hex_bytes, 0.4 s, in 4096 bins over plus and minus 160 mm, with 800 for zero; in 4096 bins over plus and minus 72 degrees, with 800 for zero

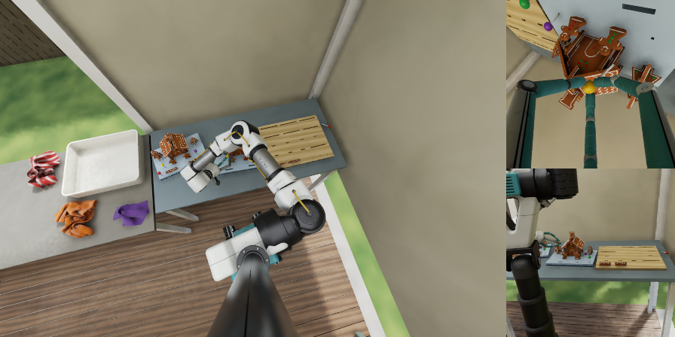R -162 1045 479, 38 55 75, -92 13 37, 14, tips 0 -14 199, 9 6 199, -13 7 199. Base. Camera 1186, 0 93 36, 100 0 0

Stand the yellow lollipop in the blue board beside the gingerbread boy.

A0DA068FE7FD7C26D3FFA800800800800800800800800800800800800
